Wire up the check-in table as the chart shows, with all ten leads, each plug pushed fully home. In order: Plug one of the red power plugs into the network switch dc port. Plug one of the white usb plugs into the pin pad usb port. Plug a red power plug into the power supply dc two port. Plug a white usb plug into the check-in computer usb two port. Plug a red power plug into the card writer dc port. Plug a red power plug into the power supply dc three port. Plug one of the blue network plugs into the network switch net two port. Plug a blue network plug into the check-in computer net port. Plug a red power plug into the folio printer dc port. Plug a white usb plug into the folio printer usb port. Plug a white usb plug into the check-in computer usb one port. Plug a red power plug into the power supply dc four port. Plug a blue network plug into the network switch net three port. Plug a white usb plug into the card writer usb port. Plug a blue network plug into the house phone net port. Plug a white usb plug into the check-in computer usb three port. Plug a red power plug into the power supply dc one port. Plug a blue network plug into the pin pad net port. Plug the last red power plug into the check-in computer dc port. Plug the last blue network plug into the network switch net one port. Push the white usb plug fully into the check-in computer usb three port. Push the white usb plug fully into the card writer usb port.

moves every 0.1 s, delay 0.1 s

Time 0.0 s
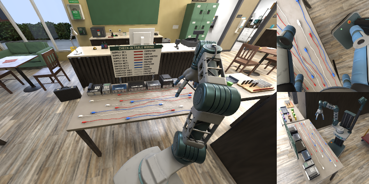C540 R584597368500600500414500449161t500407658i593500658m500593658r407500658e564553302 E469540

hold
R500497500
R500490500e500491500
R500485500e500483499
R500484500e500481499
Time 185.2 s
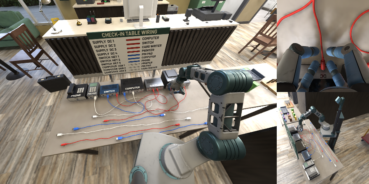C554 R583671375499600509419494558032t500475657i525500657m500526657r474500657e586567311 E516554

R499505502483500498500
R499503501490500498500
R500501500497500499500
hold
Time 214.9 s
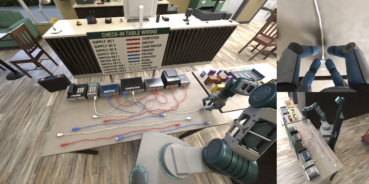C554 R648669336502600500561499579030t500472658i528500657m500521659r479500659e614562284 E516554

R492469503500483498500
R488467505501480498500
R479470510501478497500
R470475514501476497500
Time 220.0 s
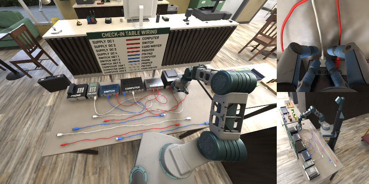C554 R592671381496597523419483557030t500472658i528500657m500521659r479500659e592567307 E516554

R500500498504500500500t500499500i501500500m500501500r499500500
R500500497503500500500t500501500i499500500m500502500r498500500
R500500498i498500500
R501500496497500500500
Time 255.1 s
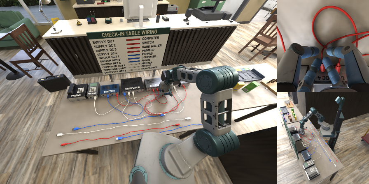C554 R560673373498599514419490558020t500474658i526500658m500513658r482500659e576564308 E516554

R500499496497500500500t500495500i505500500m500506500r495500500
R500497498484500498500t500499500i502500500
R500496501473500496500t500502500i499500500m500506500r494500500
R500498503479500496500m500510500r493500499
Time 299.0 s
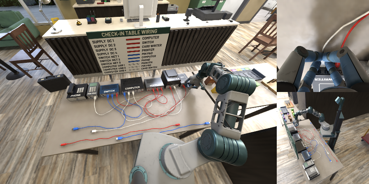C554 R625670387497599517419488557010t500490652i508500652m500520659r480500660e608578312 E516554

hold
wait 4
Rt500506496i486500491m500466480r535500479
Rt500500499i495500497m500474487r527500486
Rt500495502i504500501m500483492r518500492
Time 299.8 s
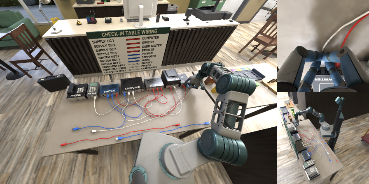C554 R625670387497599517419488557012t500490652i508500652m500520659r480500660e608578312 E516554

Rt500492504i509500504m500488495r512500495
Rm500488495
Rt500499501i499500500m500482492r518500492
Rt500511494i484500490m500469482r531500482
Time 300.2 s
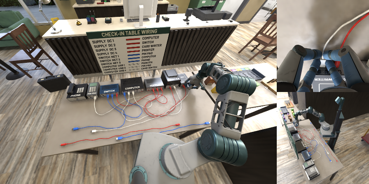C554 R625670387497599517419488557021t500482656i515500655m500521660r480500660e608578312 E516554

Rt500519488i472500481m500458471r542500471
Rt500516490i477500484m500458471r542500471
Rt500509495i485500490m500463476r537500476
R500499497t500502499i494500496m500471484r529500483
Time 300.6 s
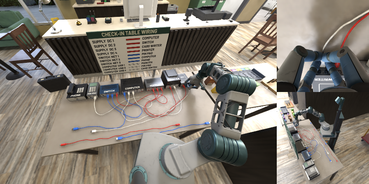C554 R625670387497599517419488557012t500489652i507500650m500520660r481500660e608578312 E516554

Rt500497502i503500501m500480490r520500490
Rt500492504i511500505m500488495r512500495
Rt500493503m500488495
Rt500496502i505500503m500486494r514500494
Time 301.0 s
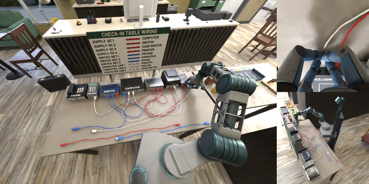C554 R624670387497599517419488557021t500482656i515500654m500522660r480500660e608578312 E516554

Rt500508496i488500494m500472485r527500485
Rt500518490i475500484m500460475r539500475
Rt500519489i474500482m500457471r542500471
Rt500510494i485500489m500462475r538500475
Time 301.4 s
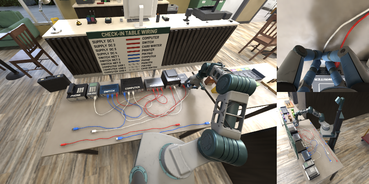C554 R624670387497599517419488557013t500489652i507500650m500520660r481500660e608578312 E516554

Rt500503498i493500496m500470483r530500483
Rt500497501i502500501m500479489r521500489
Rt500491504i511500506m500488495r512500495
Rm500488495
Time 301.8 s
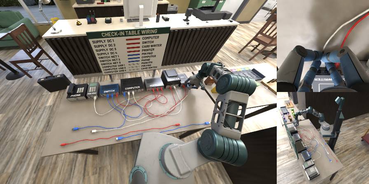C554 R624670387497599517419488557016t500486653i508500651m500521660r480500660e608578312 E516554

Rt500499501i502500501m500482492r518500492
Rt500511494i485500491m500468482r531500482
Rt500520488i473500481m500457471r542500471
Rt500516490i477500484r542500471
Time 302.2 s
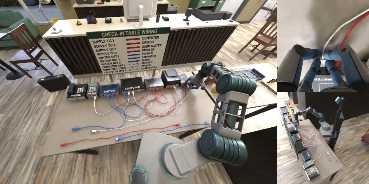C554 R624670387497599517419488557015t500487653i508500651m500521660r481500660e608578312 E516554

Rt500512493i482500487
Rt500506497i491500494m500466479r533500479
Rt500500501i499500500m500474486r525500486
Rt500494503i508500504m500483492r516500492
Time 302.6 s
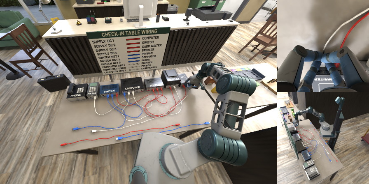C554 R624670387497599517419488557014t500488652i506500649m500521660r481500660e608578312 E516554

Rt500491504i512500506m500488495r511500495
Rt500493503
Rt500505498i494500497m500475487r524500487
Rt500516491i478500486m500462477r537500477
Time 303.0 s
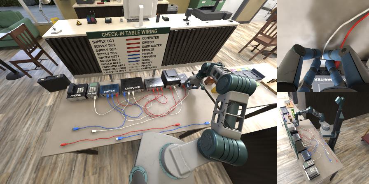C554 R624670387497599516419488557023t500480656i516500655m500522661r480500660e608578312 E516554

Rt500520488i473500481m500457470r542500471
Rt500513492i481500486m500458471
Rt500506497i490500494m500465478r534500479
Rt500500501i499500500m500473486r526500486
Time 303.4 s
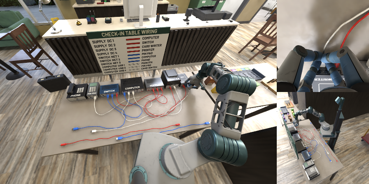C554 R624670387497599517419488557014t500488652i506500649m500521660r481500660e608578312 E516554

Rt500494503i507500504m500482492r517500492
Rt500491504i512500506m500488495r511500495
hold
Rt500501500i500500499m500480491r519500491
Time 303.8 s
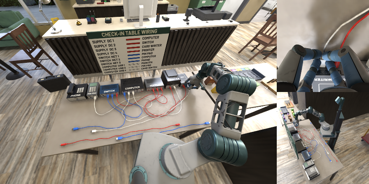C554 R624670387497599516419488557023t500480656i515500654m500522661r480500660e608578312 E516554

Rt500513493i483500490m500467481r532500481
Rt500521488i472500481m500457470r542500471
Ri477500485
Rt500509495i487500492m500461475r537500476
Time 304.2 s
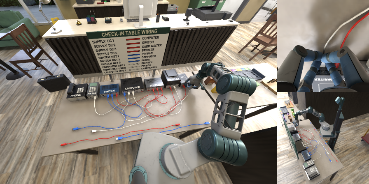C554 R624670387497599516419488557014t500488652i506500649m500521660r481500660e608578312 E516554

Rt500503499i496500498m500469483r529500483
Rt500497502i504500502m500478489r520500490
Rt500491504i513500506m500488495r511500495
hold
Rt500495502i508500504
Rt500508497i490500495m500473486r526500487
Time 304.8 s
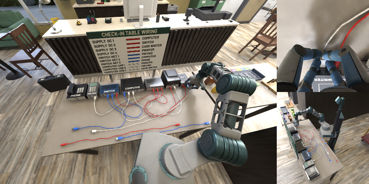C554 R625670387497599516419488557023t500480656i516500654m500522661r480500660e608578312 E516554

Rt500518491i475500485m500461476r537500476
Rt500520488i472500481m500457470r542500471
Rt500513492i481500487m500457471
Rt500506496i491500494m500465478r533500479
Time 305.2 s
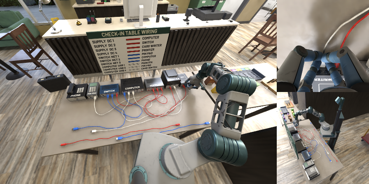C554 R624670387497599516419488557014t500489652i505500649m500521660r482500660e608578312 E516554

Rt500499500i500500499m500473486r524500487
Rt500494503i508500504m500483492r515500493
Rt500492504i512500506m500487495r511500495
Rr511500495
Rt500504498i496500498m500476488r522500488
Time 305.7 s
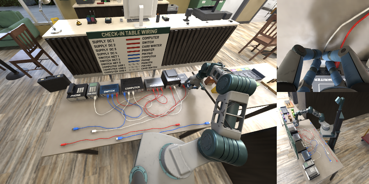C554 R625670387497599516419488557023t500481656i515500654m500522661r481500660e608578312 E516554

Rt500515491i480500487m500463477r535500478
Rt500520488i472500481m500456470r541500471
Rt500512492i481500486m500460473r538500474
R501500498501500500500t500500499i498500498m500476485r522500486
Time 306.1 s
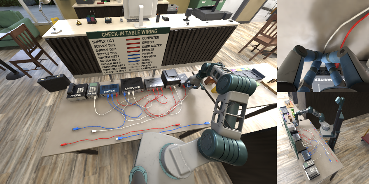C554 R624670387497599516419488557014t500489651i505500649m500521660r482500659e608578312 E516554

R501500497t500486505i516500506m500497495r500500496
R501500497502501500500t500481506i524500508m500506497r490500498
R501499496503501500500i522500507m500507497r490500498
R501497496503500501500t500493502i515500504m500506498r491500499
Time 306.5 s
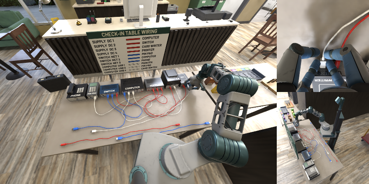C554 R625670386497598520419486557038t500470657i527500656m500527657r473500657e608577310 E516554

R501494495502500501500i505500502m500503500r496500500
R500489493i501500501m500500501r500500501
R496486486t500501500
R489488476i499500500r501500500
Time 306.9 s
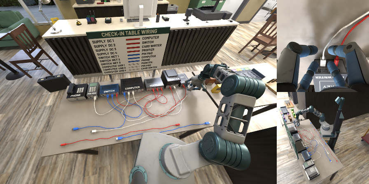C554 R624666382496598521419485557039t500470657i529500657m500528657r471500658e608573305 E516554

R479492469500499500500t500501500
R468494464499497500500i499500500e486482470
R459495463497495500500t500501500
R453493466496493499500
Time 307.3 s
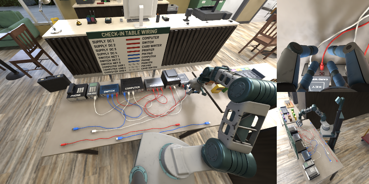C554 R612664368496598520417486554038t500471657i529500657m500528658r472500657e602565293 E516554

R449491469495492499500
R447489471495492499500
R446488472495493500500
R445488473496493500500
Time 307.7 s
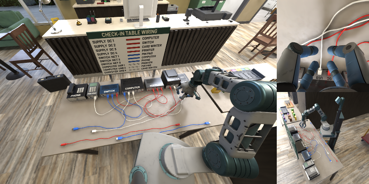C554 R590659355496599514411490545037t500472657i528500657m500528658r472500657e593557284 E516554

R445489473496492499500
R445489473495492499500
R446489473495492499500
R446488474496492499500
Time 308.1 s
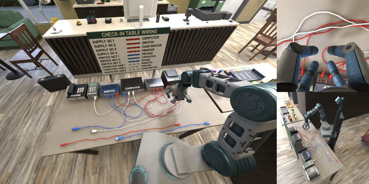C554 R567655343497600509407494535037t500472657i528500657m500528658r472500657e585553278 E516554

R445488473496492499500e485497491
R446489473496493498500
R450490475496493498500
R454491478496494499500
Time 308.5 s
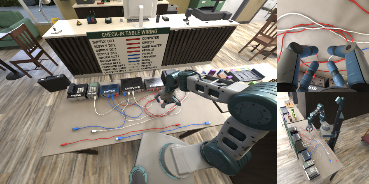C554 R544650332499600504403498525037t500472657i528500657m500528658r472500657e579551275 E516554

R461492481497495499500
R469493484498496499500
R479495489498497500500
R490498495
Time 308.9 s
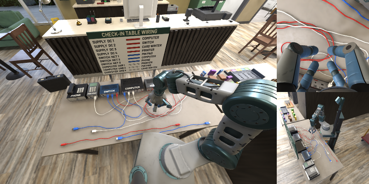C554 R531647325500600500402500520037t500472657i528500657m500528658r472500657e575551276 E516554

hold
hold
hold
hold
hold
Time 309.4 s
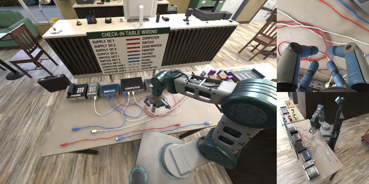C554 R530647325500600500402500519037t500472657i528500657m500528658r472500657e574551277 E516554

B498500495
B494500486
B490500474
B486500463
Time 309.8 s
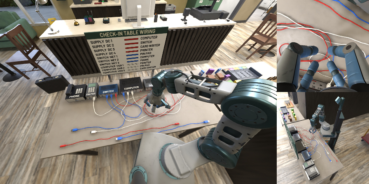C554 R530647325500600500402500519037t500472657i528500657m500528658r472500657e574551278 E516554

R501500500 B481501453
B478501445
B475501439
B473502433
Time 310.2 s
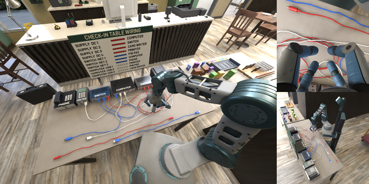C554 R530647325500600500402500519037t500472657i528500657m500528658r472500657e574551277 E516554

R500500500 B471502427
B469502425
B468502424
B469502423
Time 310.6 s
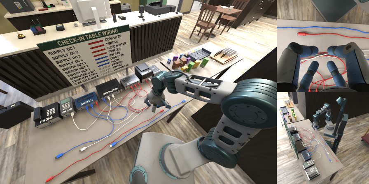C554 R531647325500600500402500519037t500472657i528500657m500528658r472500657e574551277 E516554

B470502425
B471502428
B472502432
B475502439
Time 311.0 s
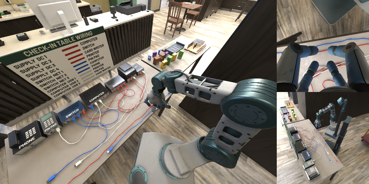C554 R531647325500600500402500519037t500472657i528500657m500528658r472500657e574551277 E516554

B478501447
B482501456
B485501465
B490501475
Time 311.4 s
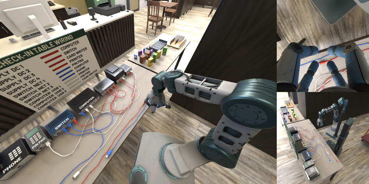C554 R531647325500600500402500519037t500472657i528500657m500528658r472500657e574551277 E516554

R499500500 B494500486
B497500497
R499500500 B493500509
B484500523
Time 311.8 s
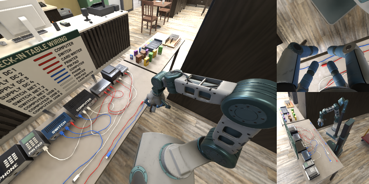C554 R530647325500600500402500519037t500472657i528500657m500528658r472500657e574551276 E516554

B474500537
B465499550
R499500499500499500500 B458498561
B452497568
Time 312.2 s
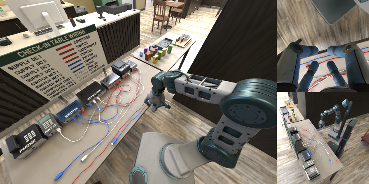C554 R530647325500600499402500519037t500472657i528500657m500528658r472500657e576551278 E516554

B448497572
B446496575
R500499500 B445496576
B446496574
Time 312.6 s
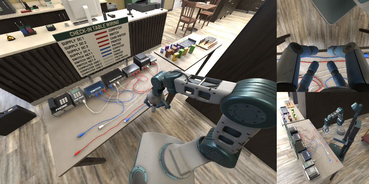C554 R530647325500600499402500518037t500472657i528500657m500528658r472500657e577551279 E516554

B449496568
B455497562
B462498551
B469498540
